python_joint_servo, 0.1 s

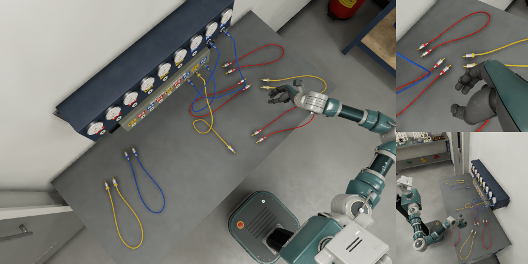R joints 93 86 -93 113 -110 58 -62, 539 -347 159, 43 59 -68, 41 -80 -43, 25, tips 15 27 125, 24 66 125, 7 67 126, -10 40 66, -22 39 59. Torso joints 682. Base. Camera 457 181 1322, 16 -15 -97, -69 -73 0
arm.servo_j([1.619, 1.499, -1.627, 1.976, -1.918, 1.016, -1.082])
arm.gripper.move(0.025)
arm.move_thumb(0.015, 0.027, 0.125)
arm.move_index(0.024, 0.066, 0.125)
arm.move_middle(0.007, 0.067, 0.126)
arm.move_ring(-0.010, 0.040, 0.066)
arm.move_little(-0.022, 0.039, 0.059)
torso.move(0.682)
base.move(0.000, 0.000, 0.000)

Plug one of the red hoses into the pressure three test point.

arm.servo_j([1.614, 1.466, -1.623, 1.988, -1.921, 1.067, -1.315])
arm.move_index(0.023, 0.067, 0.125)
arm.move_middle(0.007, 0.068, 0.126)
arm.move_little(-0.021, 0.039, 0.059)
